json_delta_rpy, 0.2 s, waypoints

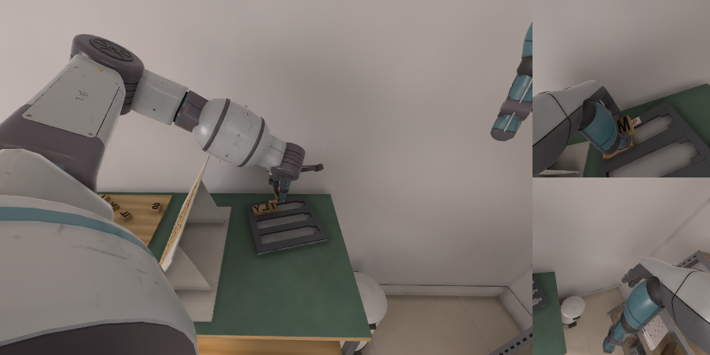R 598 76 1373, 0 0 -100, 100 0 0, 119, tips 21 -14 152, 30 130 154, 6 130 155. L 637 544 910, 0 4 -100, -44 -90 -4, 20, tips 22 -30 153, 23 -84 154, 9 -56 79. Base. Camera 154 65 1493, 53 60 -60, 75 -66 0

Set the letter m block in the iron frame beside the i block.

{"right": {"position": {"x": -1.7, "y": -0.2, "z": 1.2}, "rotation": {"roll": 0.2, "pitch": 0.1, "yaw": 0.0}, "thumb": {"thumb_x": 0.0, "thumb_y": 0.1, "thumb_z": 0.0}}, "left": {"position": {"x": 5.5, "y": -6.5, "z": -30.1}, "rotation": {"roll": -0.5, "pitch": -0.2, "yaw": -1.8}, "grip": 0.04, "thumb": {"thumb_x": 1.5, "thumb_y": -14.9, "thumb_z": -3.2}, "index": {"index_x": 1.9, "index_y": 14.8, "index_z": -3.8}, "middle": {"middle_x": 0.0, "middle_y": 0.7, "middle_z": 0.8}}, "base": {"forward": 0.0, "left": 0.1, "turn_left": 0.0}}
